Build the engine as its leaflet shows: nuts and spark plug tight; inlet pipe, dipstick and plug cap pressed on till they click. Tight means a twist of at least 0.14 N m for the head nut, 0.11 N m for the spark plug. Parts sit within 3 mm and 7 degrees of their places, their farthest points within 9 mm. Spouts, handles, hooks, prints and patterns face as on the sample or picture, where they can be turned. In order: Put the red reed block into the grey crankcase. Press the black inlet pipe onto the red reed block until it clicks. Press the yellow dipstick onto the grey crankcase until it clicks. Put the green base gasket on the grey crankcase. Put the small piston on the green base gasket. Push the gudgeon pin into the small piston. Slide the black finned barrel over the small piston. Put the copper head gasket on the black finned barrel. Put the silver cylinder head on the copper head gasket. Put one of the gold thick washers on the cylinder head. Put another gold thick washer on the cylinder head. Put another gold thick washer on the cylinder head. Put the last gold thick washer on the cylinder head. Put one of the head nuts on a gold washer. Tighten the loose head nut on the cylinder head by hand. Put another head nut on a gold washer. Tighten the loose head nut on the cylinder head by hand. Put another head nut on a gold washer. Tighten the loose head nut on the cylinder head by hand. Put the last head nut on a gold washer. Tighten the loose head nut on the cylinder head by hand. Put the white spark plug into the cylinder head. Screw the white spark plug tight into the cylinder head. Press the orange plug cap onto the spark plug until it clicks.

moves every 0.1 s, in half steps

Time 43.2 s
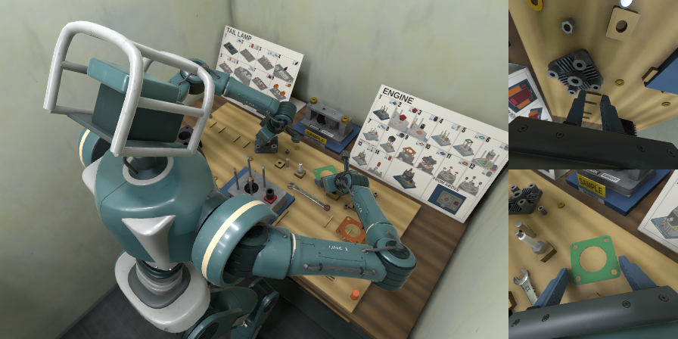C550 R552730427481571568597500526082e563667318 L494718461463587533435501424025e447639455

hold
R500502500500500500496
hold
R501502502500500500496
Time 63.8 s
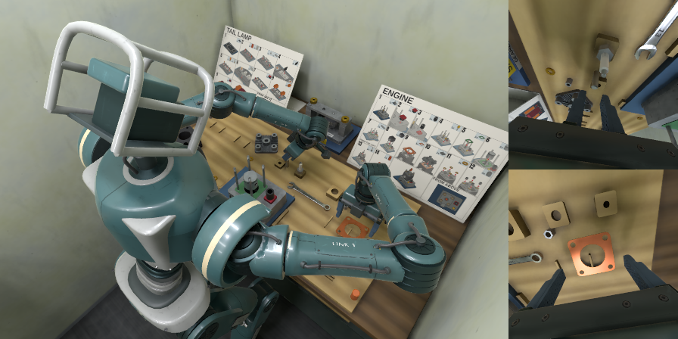C550 R564722374491599491578501437100e565642308 L517718442463587533435501424025e467647434

L500530500
L500538500
L500534500
L500520500
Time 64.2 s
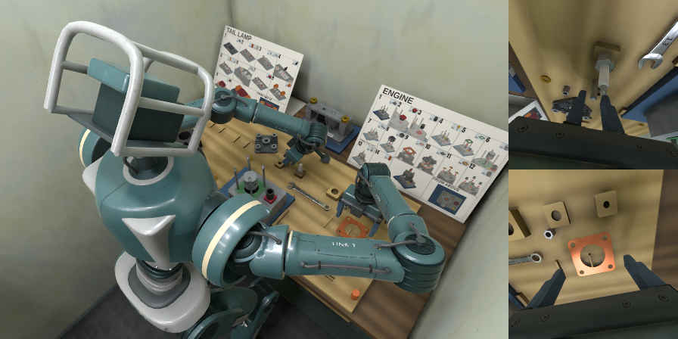C550 R564722374491599491578501437100e565642308 L517725442463587533435501424025e467651433

L500508500
hold
L500500500
L500500500500500500475
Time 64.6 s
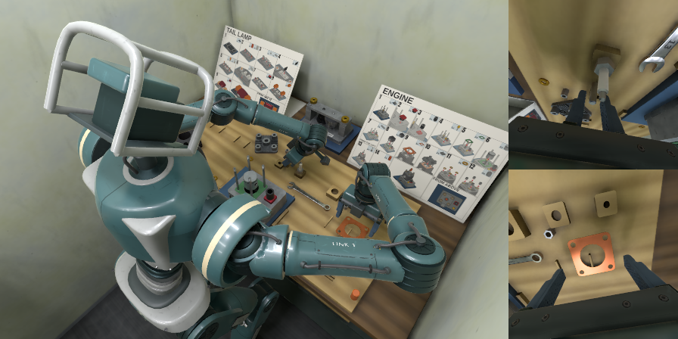C550 R564722374491599491578501437100e565642308 L517726442463587533435501424024e467652432

hold
hold
hold
hold
hold
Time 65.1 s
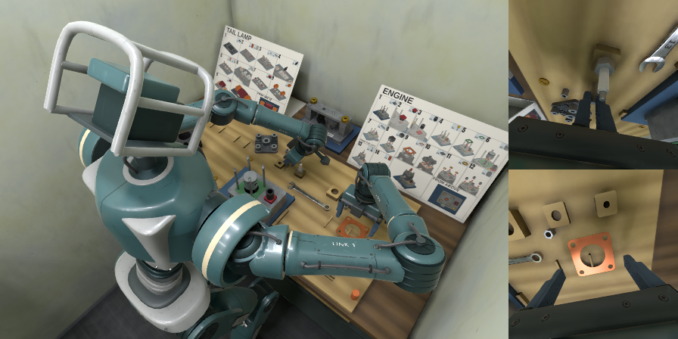C550 R564722374491599491578501437100e565642308 L517726442463587533435501424010e467652432

L500478500499500498500
L496456498496500495500
L481448494487500485500
L463452487478500476500
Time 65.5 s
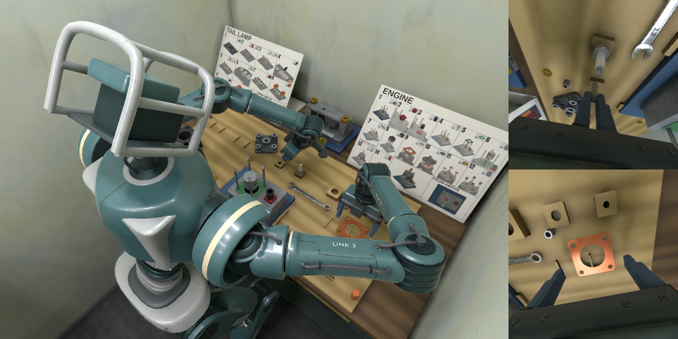C550 R564722374491599491578501437100e565642308 L515718441469591528434501425010e464645439

L451452483473500470500
L438456478468500466500
L424460473464500460500
L412462470461498456500
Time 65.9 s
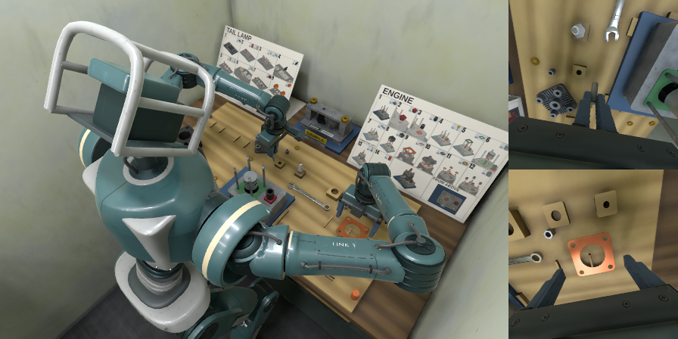C550 R564722374491599491578501437100e565642308 L501709436495600506434501425010e440637459

L403460468460498455500e319498571
L401456468458500456500
L399456466458500456500
L403464461455500451500
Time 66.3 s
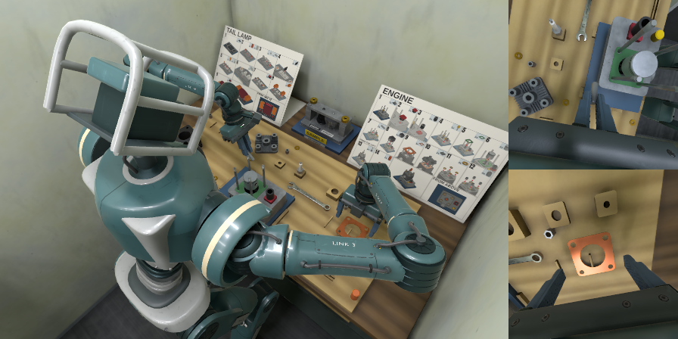C550 R564722374491599491578501437100e565642308 L481700430526594478435500424010e402638470

L408474455450500445500
L435498451448502441500
L470528448448502441500
L501544460459500453500
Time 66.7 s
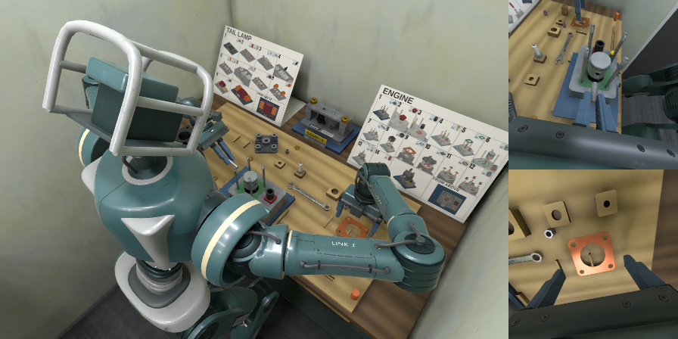C550 R564722374491599491578501437100e565642308 L470701419558563448434499425010e366650461

L516544474471498467500
L514530485486498481500
L505514494
L502504499
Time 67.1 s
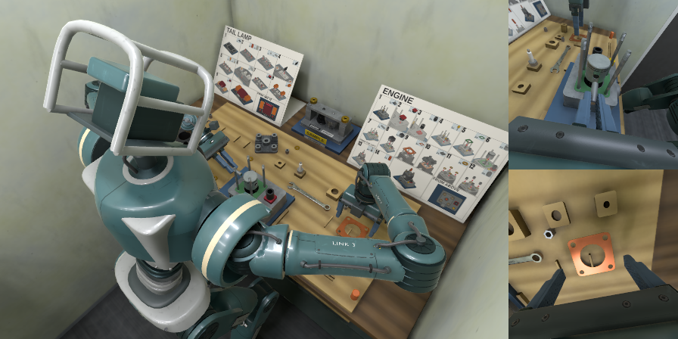C550 R564722374491599491578501437100e565642308 L472706417566550444435500424010e364656460

hold
hold
L506498495
L517498486e524496512
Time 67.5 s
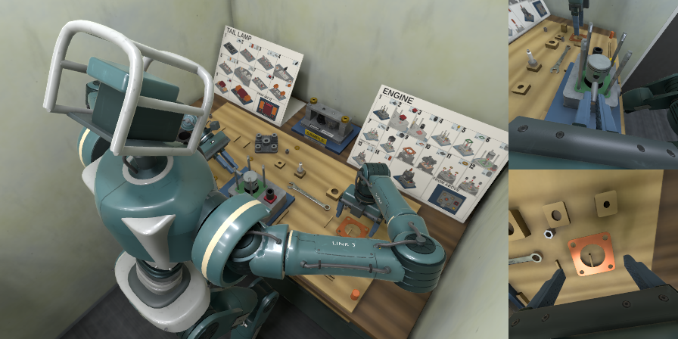C550 R564722374491599491578501437100e565642308 L473706416566550444435500424010e365656460

L522500482501500502500e529496516
L521500485
L513498488
hold
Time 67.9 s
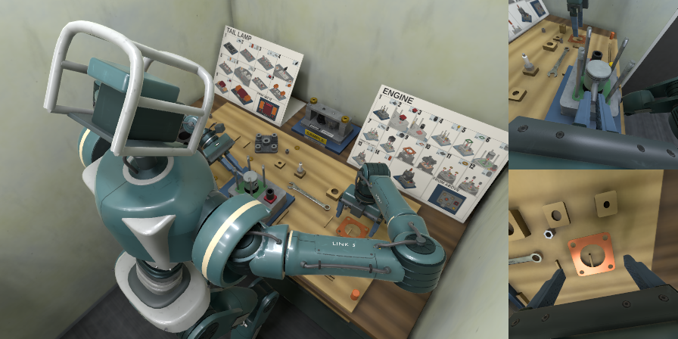C550 R564722374491599491578501437100e565642308 L476706413565551444435500424010e371656463

hold
hold
L506502495
L512500489
L515500487
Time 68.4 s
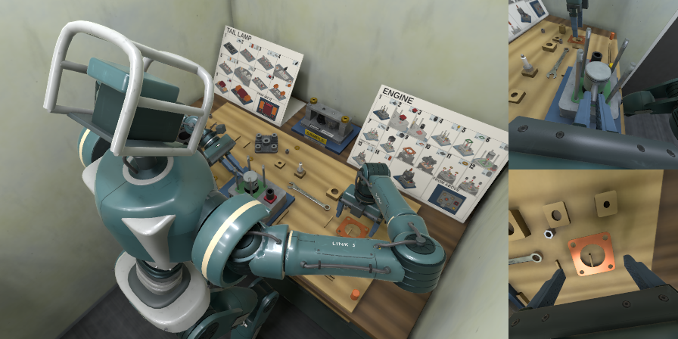C550 R564722374491599491578501437100e565642308 L478706412565551444435500424010e372656463

L515500487
hold
hold
L500500500
hold
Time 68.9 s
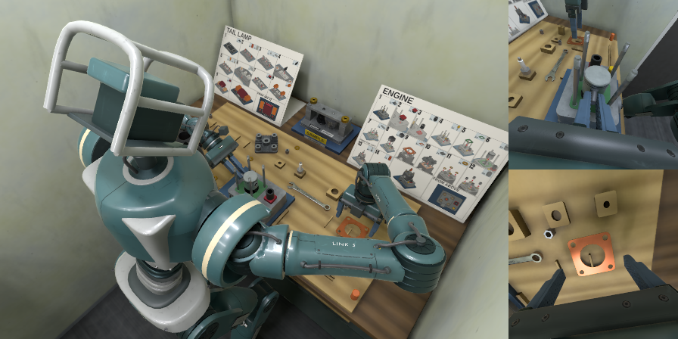C550 R564722374491599491578501437100e565642308 L480706410565551444435500424010e375657464

L500500500500502500510
L500500500500502500509
L500500500500500500500
hold
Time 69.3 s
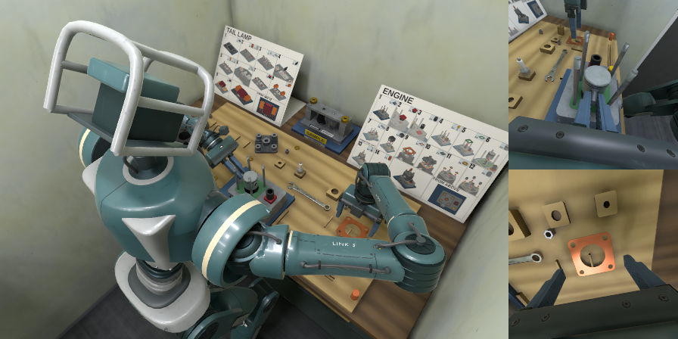C550 R564722374491599491578501437100e565642308 L480706410565551444435500424010e375657464

hold
hold
hold
hold
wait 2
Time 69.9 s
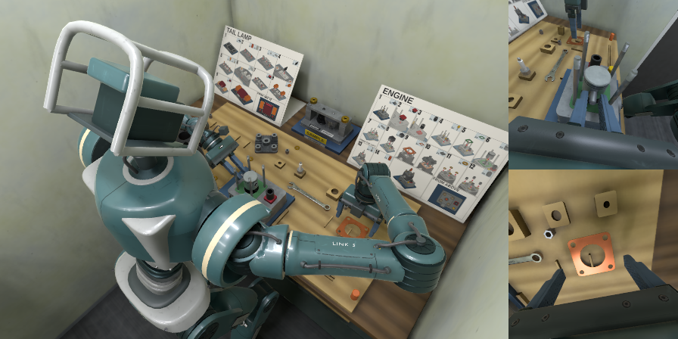C550 R564722374491599491578501437100e565642308 L480706410565551444435500424019e375657464

L490502507
L482504513
L479510515
L485512513
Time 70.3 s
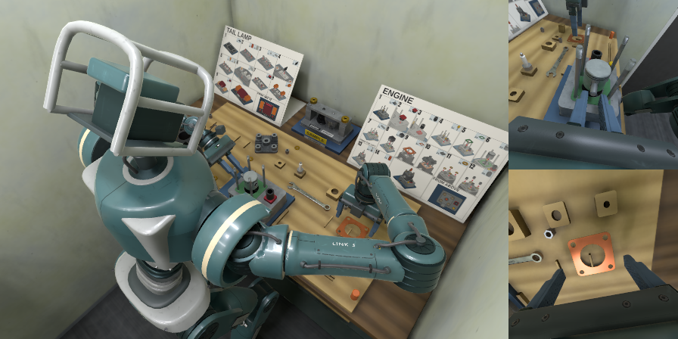C550 R564722374491599491578501437100e565642308 L476708413565551444435500424019e371657463

L491508509
hold
hold
hold
L500502500500500500481
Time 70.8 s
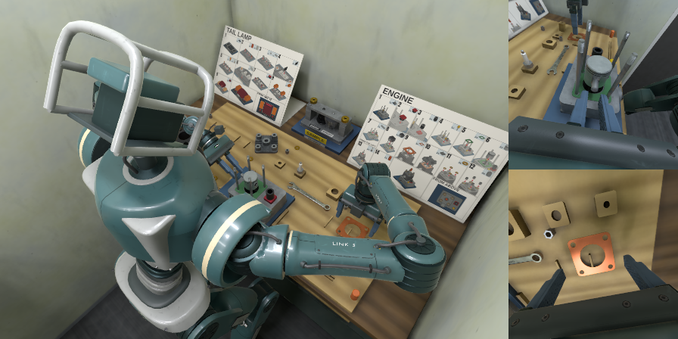C550 R564722374491599491578501437100e565642308 L476708413565551444435500424019e370657462

hold
hold
hold
L503500498
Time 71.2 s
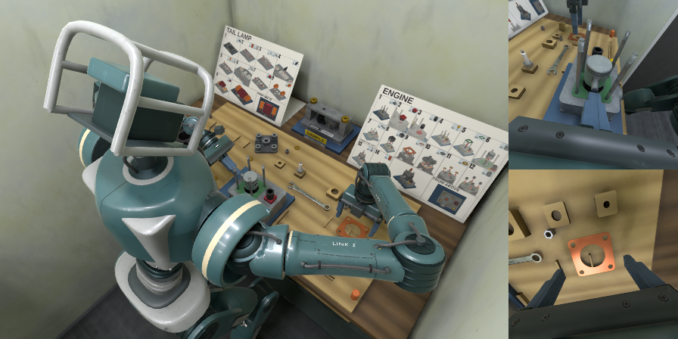C550 R564722374491599491578501437100e565642308 L476709413565551444435500424000e370657462

L509500491
L513500488
L515500487
L516500488
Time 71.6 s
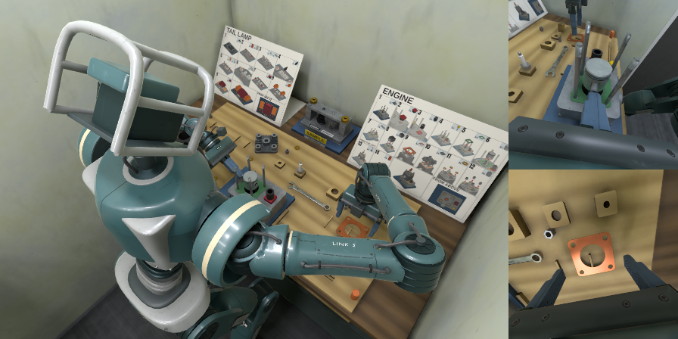C550 R564722374491599491578501437100e565642308 L478709411565551444435500424000e373658463

L515500487
L512500489
hold
hold
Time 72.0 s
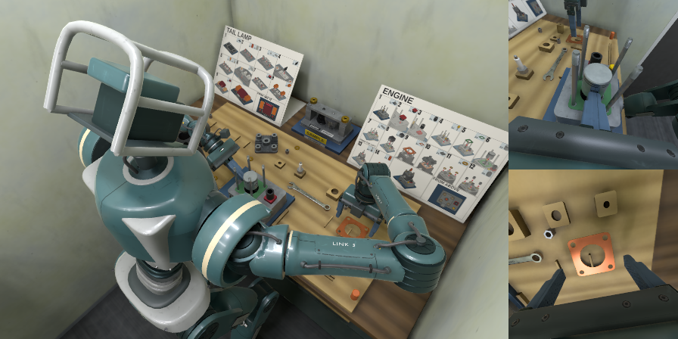C550 R564722374491599491578501437100e565642308 L480709409565551444435500424000e376658465

hold
L487492512
L475484523
L468482528
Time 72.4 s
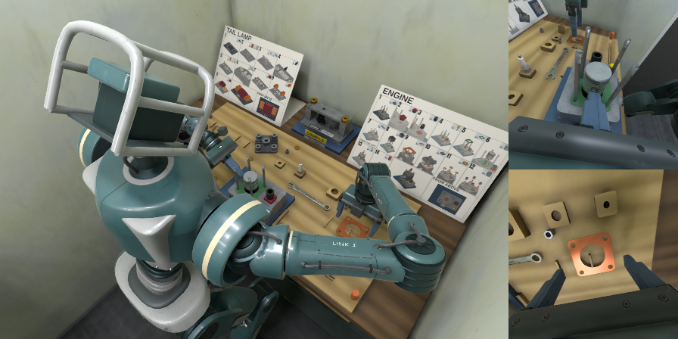C550 R564722374491599491578501437100e565642308 L478707412565551444435500424000e372657463

L470484524
L481490514
hold
hold
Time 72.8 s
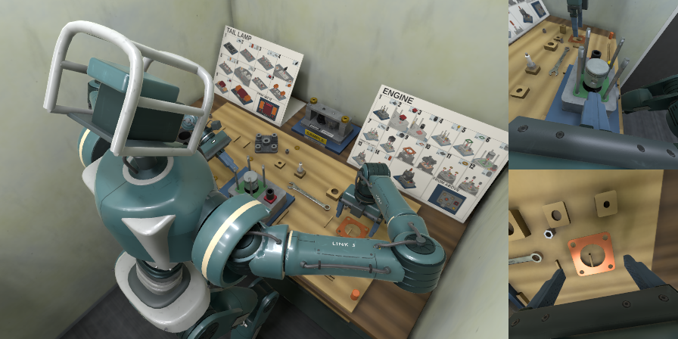C550 R564722374491599491578501437100e565642308 L474705415565551444435500424000e367656461

hold
L483502517505502506540
L462502540513504515540
L438502564522506524540
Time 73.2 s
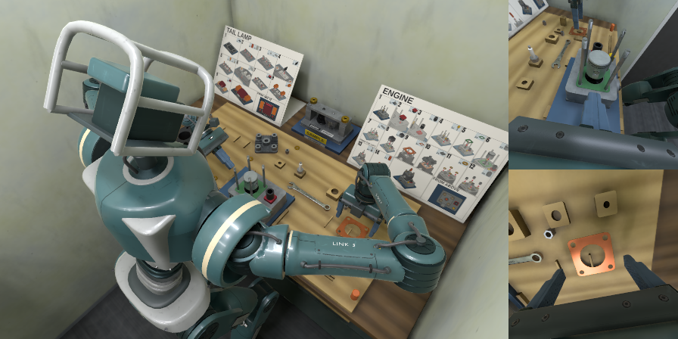C550 R564722374491599491578501437100e565642308 L469705420560559446433500425000e364654460

L421504579527506530540
L411504589532508534540
L407504594533510535540
L407504597533510535540
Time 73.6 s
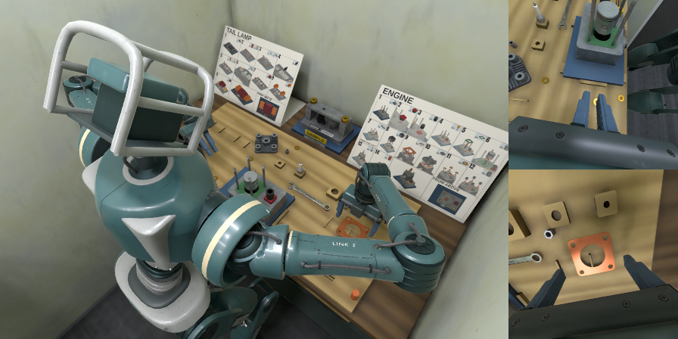C550 R564722374491599491578501437100e565642308 L450706439541581459429500429017e355648454

L406504595535508534540
L406502595536508533540
L405502598537510535540
L408506595540510538540
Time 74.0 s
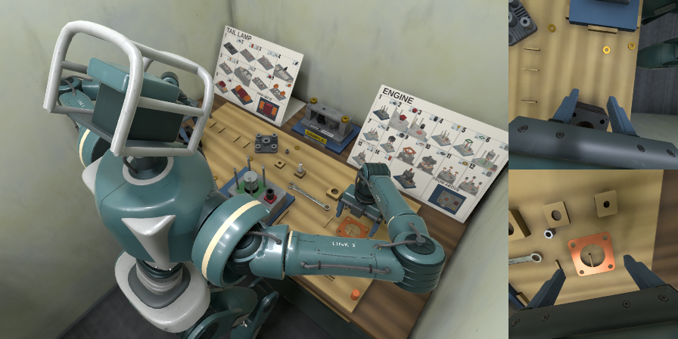C550 R564722374491599491578501437100e565642308 L431706459518596480425500434053e349645450

L415512591541510537540
L436520568533508528540
L460528544520506518540
L481522521511504509534
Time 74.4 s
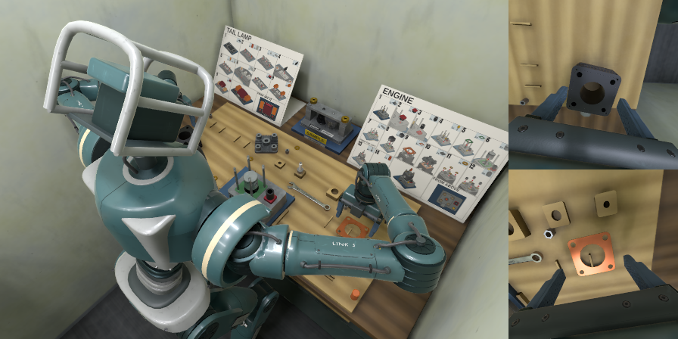C550 R564722374491599491578501437100e565642308 L420711471501600499422500438089e348645449

hold
hold
hold
L502520499
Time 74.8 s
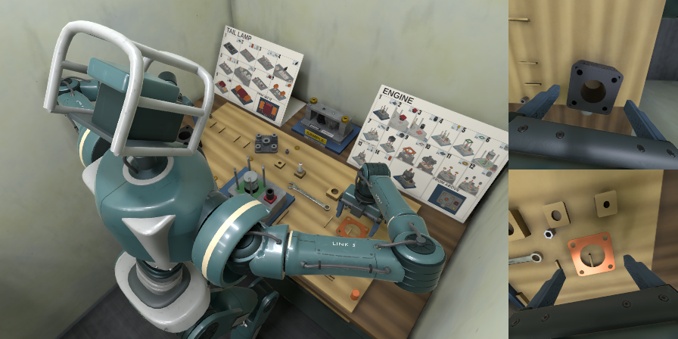C550 R564722374491599491578501437100e565642308 L420711471500600501421500438110e348645449

L502540499
L502548499
L501542502
L501526502
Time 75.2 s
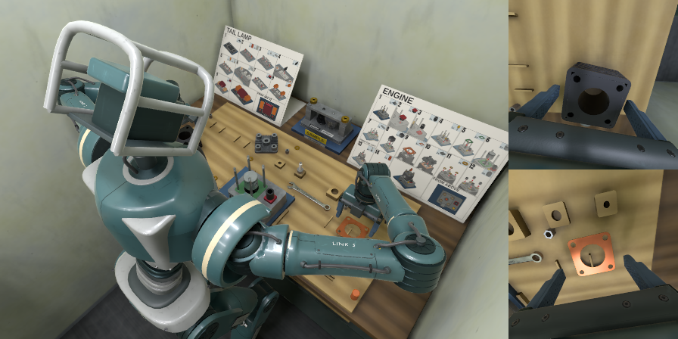C550 R564722374491599491578501437100e565642308 L420720471500600500421500438110e349647450

hold
hold
hold
L500500500500500500460
L500500500500500500460
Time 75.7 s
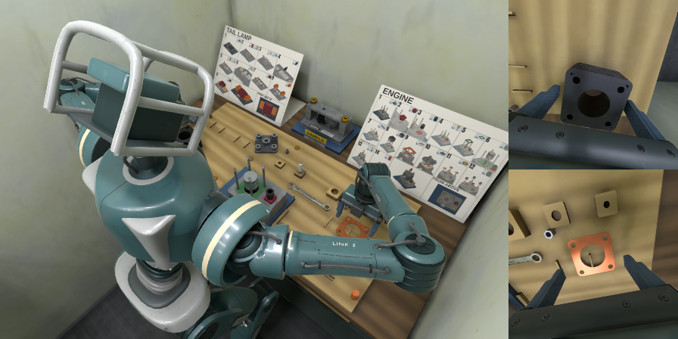C550 R564722374491599491578501437100e565642308 L420721471500600500421500438104e349647450

L500500500500500500460
L500500500500500500460
L500498500500500500490
L500498500500500500490
L500500500500500500490
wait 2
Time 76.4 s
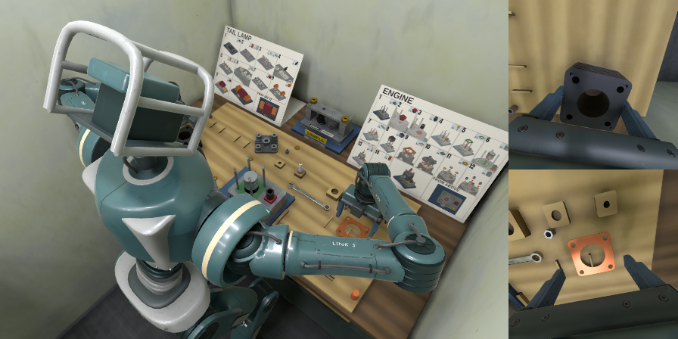C550 R564722374491599491578501437100e565642308 L420721471500600500421500438089e350647450

hold
hold
L500474500500494500500
L505446496500488500500
L522412482502472499500
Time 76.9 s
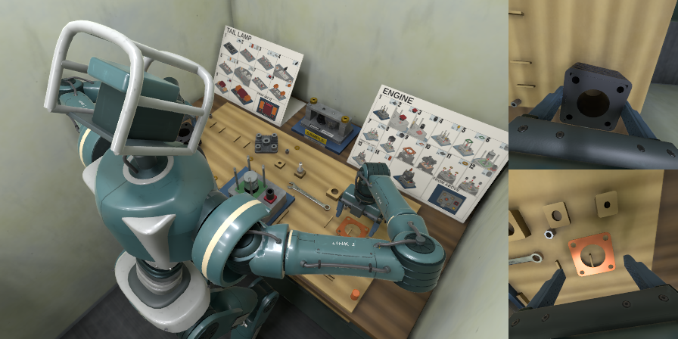C550 R564722374491599491578501437100e565642308 L420715471500600500425500433089e349646450

L541392461500454500500
L561396441500444500500
L573416427500442500500
Re498500501 L582432419500444500500e575490552
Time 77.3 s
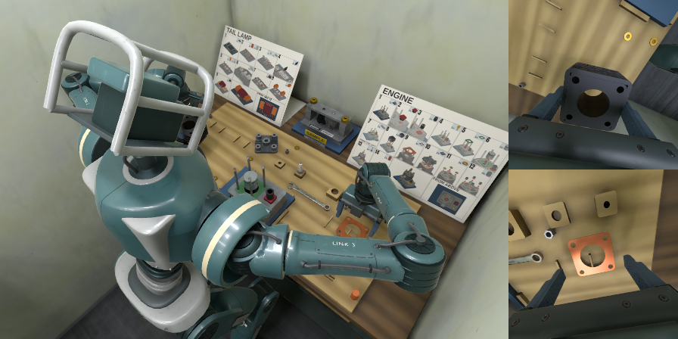C550 R564722374491599491578501437100e565642308 L433696458500600500457499410089e356645455

L585438416500446500500
L585440416502448499500
L584442415500448500500e617474546
L585440416500448500500e624464539
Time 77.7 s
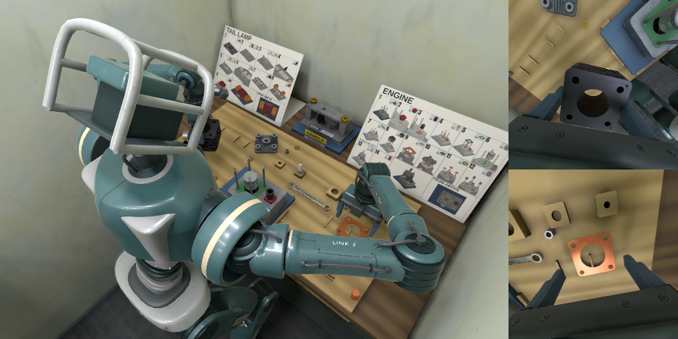C550 R564722374491599491578501437100e565642308 L450685441500600499493499400089e377642466

L585440416500448500500e632456526
L585440416502448499500e633452513
L587438415500446497500e634446497
L587440415499446498500e629444484
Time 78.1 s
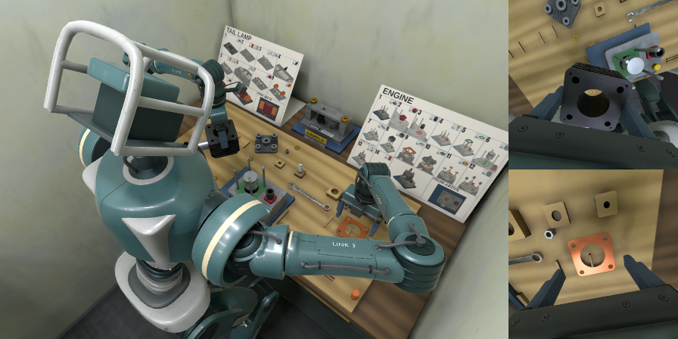C550 R564722374491599491578501437100e565643308 L467673423500600500531500405089e405632469

L585444416499444498500e621440470
L582460419500438500500e612446461
L572484426500438500500e596460458
L553514450499448498500e563484472
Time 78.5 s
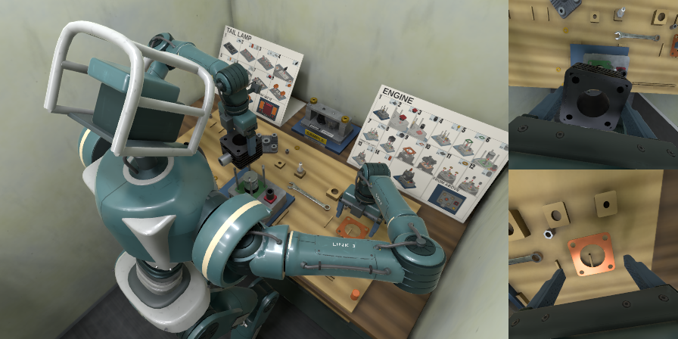C550 R564722374491599491578501437100e565643308 L483668407500600500567500426089e428622462

L529532475499464498500e531502488
L508526494499480498500e509508499
L502508499500492500500e503504500
Le500498500
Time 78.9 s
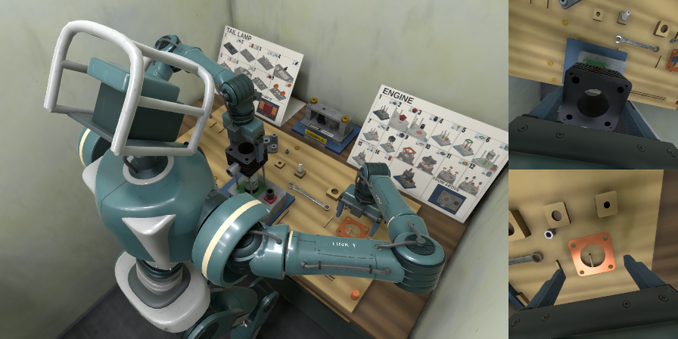C550 R564722374491599491578501437100e565643308 L485673405501600500576499435089e433623460

hold
L501496502
L500504503
L500514500
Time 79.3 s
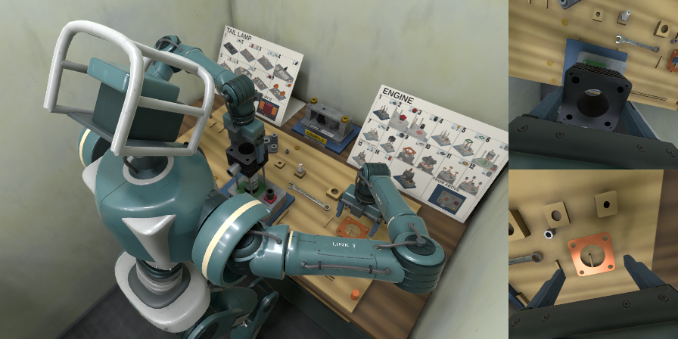C550 R564722374491599491578501437100e565643308 L486674406501600500576499435089e433623460

L500516500
L500512500
L500506500
hold
